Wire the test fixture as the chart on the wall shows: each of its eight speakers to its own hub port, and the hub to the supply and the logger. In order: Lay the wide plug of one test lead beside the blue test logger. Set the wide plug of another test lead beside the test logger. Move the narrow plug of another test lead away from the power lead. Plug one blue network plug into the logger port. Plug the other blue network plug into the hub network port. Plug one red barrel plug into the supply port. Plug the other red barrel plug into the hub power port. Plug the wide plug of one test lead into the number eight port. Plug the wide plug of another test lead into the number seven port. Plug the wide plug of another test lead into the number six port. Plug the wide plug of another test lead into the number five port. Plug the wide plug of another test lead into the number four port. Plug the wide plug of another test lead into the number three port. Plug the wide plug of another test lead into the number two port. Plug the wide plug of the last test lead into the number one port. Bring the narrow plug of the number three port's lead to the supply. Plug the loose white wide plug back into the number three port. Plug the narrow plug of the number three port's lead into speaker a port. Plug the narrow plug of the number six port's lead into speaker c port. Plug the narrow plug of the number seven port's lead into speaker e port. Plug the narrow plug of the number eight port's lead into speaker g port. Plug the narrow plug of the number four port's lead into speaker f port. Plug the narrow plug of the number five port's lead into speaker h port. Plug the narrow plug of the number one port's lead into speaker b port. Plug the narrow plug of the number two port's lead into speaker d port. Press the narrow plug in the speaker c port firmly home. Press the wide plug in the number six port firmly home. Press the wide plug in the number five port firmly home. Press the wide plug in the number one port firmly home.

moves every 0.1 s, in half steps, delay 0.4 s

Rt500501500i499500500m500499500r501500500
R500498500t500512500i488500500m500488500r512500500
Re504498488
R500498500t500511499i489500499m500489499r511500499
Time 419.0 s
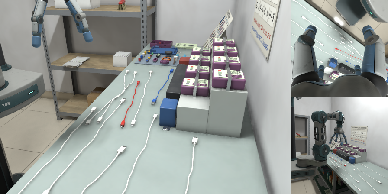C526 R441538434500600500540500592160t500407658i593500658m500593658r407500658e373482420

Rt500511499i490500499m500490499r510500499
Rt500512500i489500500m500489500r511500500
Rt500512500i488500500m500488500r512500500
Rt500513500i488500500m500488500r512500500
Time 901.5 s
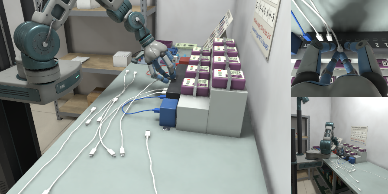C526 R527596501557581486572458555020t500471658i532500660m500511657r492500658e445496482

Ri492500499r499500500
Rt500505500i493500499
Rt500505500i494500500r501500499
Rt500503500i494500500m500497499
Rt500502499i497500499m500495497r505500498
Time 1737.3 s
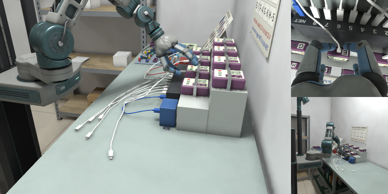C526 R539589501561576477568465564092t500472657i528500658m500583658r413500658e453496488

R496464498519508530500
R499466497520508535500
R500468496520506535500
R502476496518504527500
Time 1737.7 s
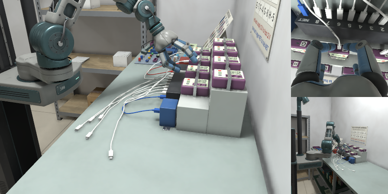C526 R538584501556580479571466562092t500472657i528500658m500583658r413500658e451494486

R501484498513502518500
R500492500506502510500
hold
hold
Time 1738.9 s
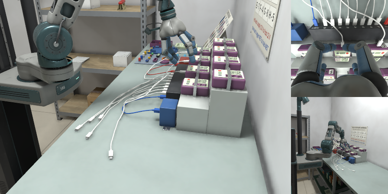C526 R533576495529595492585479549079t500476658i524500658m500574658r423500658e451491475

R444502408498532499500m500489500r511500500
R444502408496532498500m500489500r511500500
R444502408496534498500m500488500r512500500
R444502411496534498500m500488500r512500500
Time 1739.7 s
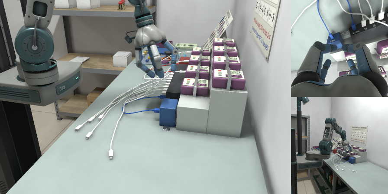C526 R509577456526594477596475509052t500477657i522500658m500548658r450500658e430485458

R445502409496532498500m500487500r513500500
R445502409498532499500m500495500r512500500
R444504411498534499500m500495500r505500500
R447512415496532500500r505500500
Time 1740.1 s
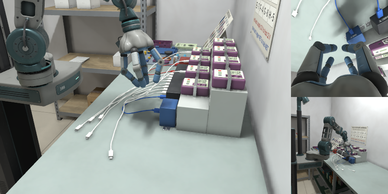C526 R499578439522593470596473488037t500477657i522500658m500534658r463500658e423484454

R452522419496530500500t500503499i496500498m500495498r503500498
R459544432496526500500t500501500i500500499m500498500r503500500
R467566445496524500500t500499500i501500500
R474582458496522500500e543522482
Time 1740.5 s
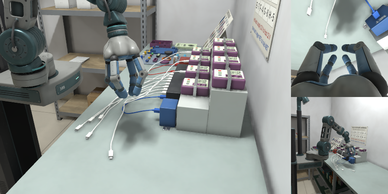C526 R485579417514592463589472464028t500477657i522500658m500524658r475500657e416484449

R480582465498518499500t500499500e547526479
R481564475498512499500
R491542487498506499500
R498520495
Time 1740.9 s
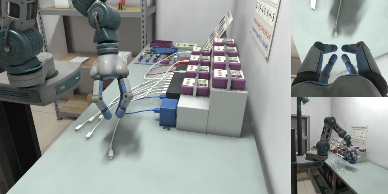C526 R478589405507591459582471450025t500478657i522500657m500522657r477500657e419485447

R499506497501502498500
R500500500
R499498502500500500500
R499500502
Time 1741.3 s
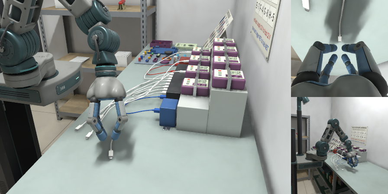C526 R475602400504590457577470444026t500477657i522500657m500522658r478500657e428490444

R502506501500498504500
R504514500499498506500
R504524500499498511500
R503532499499500511500
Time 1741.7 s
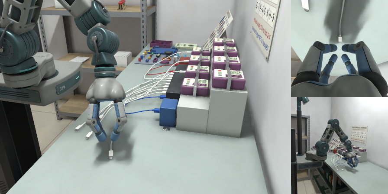C526 R475602400504590458577470443026t500477657i522500657m500522658r478500657e428490443

R504534502500500509500
R502532501499500506500
R500526500
R502518501499498502500
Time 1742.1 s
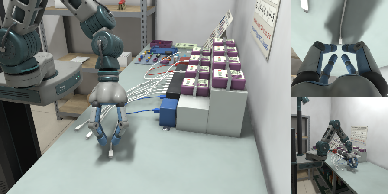C526 R476607400499590457579475444026t500477657i522500657m500522658r478500657e435493443

R500510500
R500504500
hold
hold
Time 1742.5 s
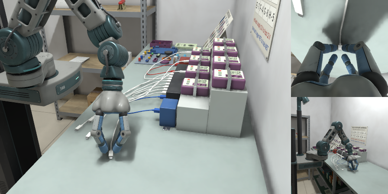C526 R476612400496590457580477445026t500477657i522500657m500522658r478500657e440495443

Rt500504500i496500500m500495500r505500500
hold
Rt500505500i496500500m500495500r505500500
Rt500505500i496500500m500495500r505500500
Rt500505500i496500500m500495500r505500500
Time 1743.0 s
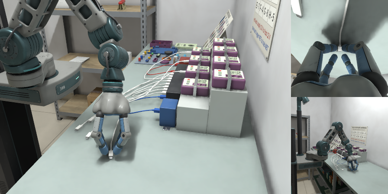C526 R476613400496590457580477445025t500478657i522500657m500522658r478500657e441496443

Rt500505500i495500500m500495500r505500500
Rt500505500i495500500m500495500r505500500
Rt500499500i495500500m500494500r505500500
Ri500500499m500494500r506500500
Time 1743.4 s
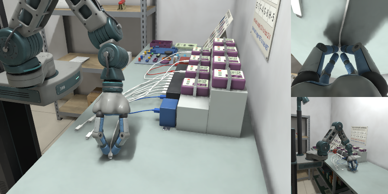C526 R476613400496590457580477445011t500485657i517500657m500515658r485500658e441496443

Rt500503499i497500499m500498499r503500499
Rt500507498i493500497m500493496r507500496
Rt500510496i489500495m500489493r511500493
Rt500511495i486500493m500486492r513500492
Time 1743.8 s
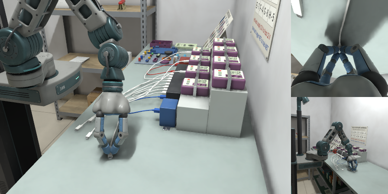C526 R476613400496590457581477445007t500485658i514500658m500511659r488500658e441496443

Rt500511494
hold
hold
R500500500501500503500t500509495i488500494m500490494r510500494
R500500500500500504500t500502497i496500496m500499497r501500497
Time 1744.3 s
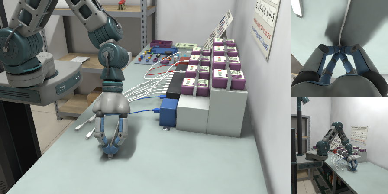C526 R476613400496590457580477445005t500486659i514500658m500510658r490500658e441496443

R500500500499500506500t500495499i505500499m500509500r491500500
R502500501499500506500t500492499i508500499m500512500r488500500
Rt500492501i509500501r490500501
R500500500499500502500t500496501i505500501
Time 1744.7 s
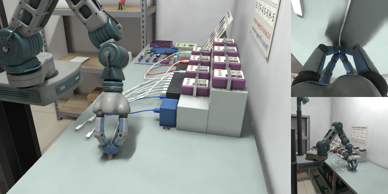C526 R476613400494590457581479445006t500485658i514500658m500510657r490500657e441496443

Rt500499500
hold
Rt500505500i495500500m500495500r505500500
Rm500495500
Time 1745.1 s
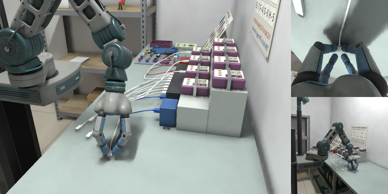C526 R476613400492590457581481445024t500478657i522500657m500521657r479500657e443497443

Rt500505500i494500500m500495500r505500500
Rt500505500i495500500m500495500r505500500
Rt500505500i495500500m500495500r505500500
Rt500505500i494500500m500495500r506500500
Rt500501500i494500500m500495500r506500500
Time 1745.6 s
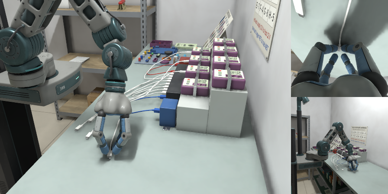C526 R476613400492590456582481445017t500482658i518500658m500518657r482500658e443497443

Ri499500499m500495500r506500500
Rm500494500r506500500
Rt500504498i495500498m500497498r503500498
Rt500507497i490500496m500493495r508500495
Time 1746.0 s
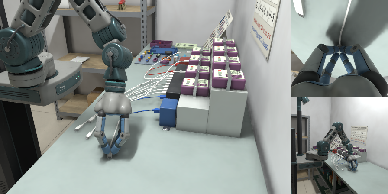C526 R476613400492590456582481445009t500485658i514500658m500513658r487500658e443497443

Rt500509496i486500494m500489493r512500493
Rt500511495i484500492m500487493r514500492
Rm500487493
hold
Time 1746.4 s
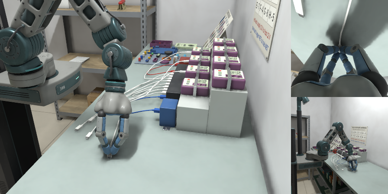C526 R476613400492590456582481445007t500485658i514500658m500511659r489500659e443497443

hold
R500498500
R500494500
R500482500
R499470502
R500458513500496500500
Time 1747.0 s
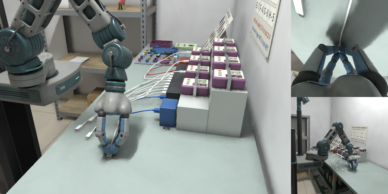C526 R476613400492590456582481445006t500485659i513500659m500510657r491500658e443497443

R502450528502490496500
R503446547503482495500
R502448562505476494500
R503450573506472492500
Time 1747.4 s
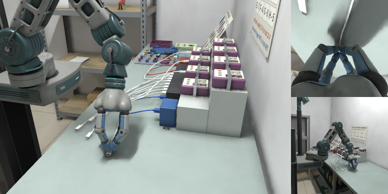C526 R476608401492590456582481446006t500485659i513500659m500510657r491500658e439494445

R503452578506470492500
R504452576508470493500
R505454574510470494500
R507462569509468496500
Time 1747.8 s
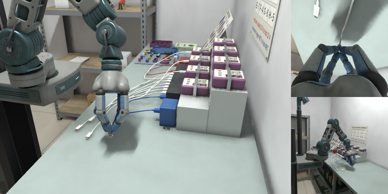C526 R477597412502591458588478458006t500485659i513500658m500510657r491500658e424486449

R509472561508466497500
R512484551508464502500
R513492540506462505500
R515496537506462505500
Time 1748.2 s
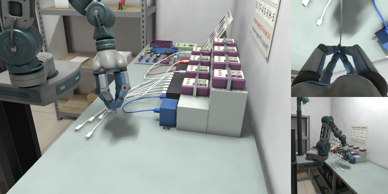C526 R478587428517592465594475477006t500485659i513500658m500510657r491500658e410483450

R517498538508462506500
R515498537506462505500
R515496537505462507500
R518492536505464507500
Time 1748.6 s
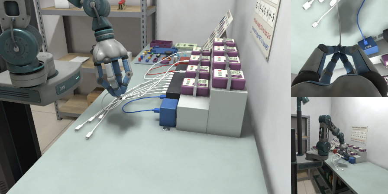C526 R480583439523594475597477502006t500485659i513500658m500510657r491500658e406483450

R524488532504466506500
R539476525504472506500
R557468516504478509500
R574480509504484509500
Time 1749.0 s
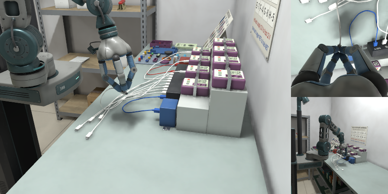C526 R483583446524596485595480525006t500485659i513500658m500510657r491500658e407483450

R584502503504488509500
R580532501503490508500
R568554499501492507500e593530503
R554560496500494504500
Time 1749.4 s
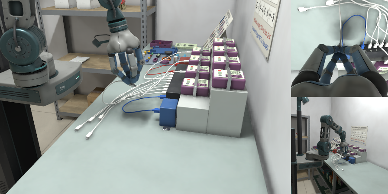C526 R491578452521597492588484544006t500485659i513500658m500510657r491500658e413483451

R541554494
R530542495501500498500
R518530496
R508518497
